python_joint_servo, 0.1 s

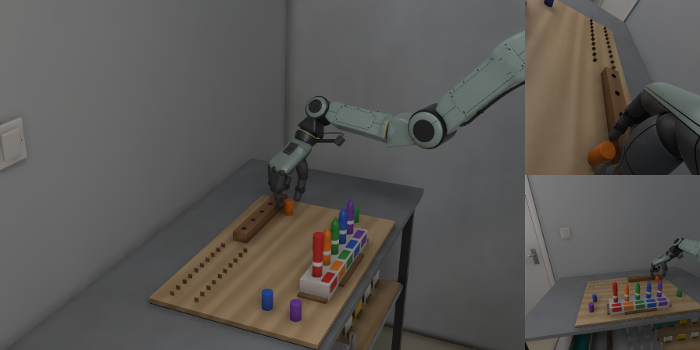R joints 3 35 56 36 -82 -77, 705 88 63, 0 0 -100, 32 95 0, 22, tips 19 27 148, 20 85 150, 8 52 89, -14 49 80. Torso joints 700. Base. Camera -293 1582 899, 54 -74 -39, -81 -59 0
arm.servo_j([0.057, 0.611, 0.980, 0.626, -1.429, -1.346])
arm.gripper.move(0.022)
arm.move_thumb(0.019, 0.027, 0.148)
arm.move_index(0.020, 0.085, 0.150)
arm.move_middle(0.008, 0.052, 0.089)
arm.move_ring(-0.014, 0.049, 0.080)
torso.move(0.700)
base.move(0.000, 0.000, 0.000)

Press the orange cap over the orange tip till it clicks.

arm.servo_j([0.057, 0.612, 0.949, 0.629, -1.402, -1.366])
arm.move_thumb(0.020, 0.027, 0.148)
arm.move_index(0.020, 0.084, 0.150)
arm.move_middle(0.008, 0.052, 0.090)
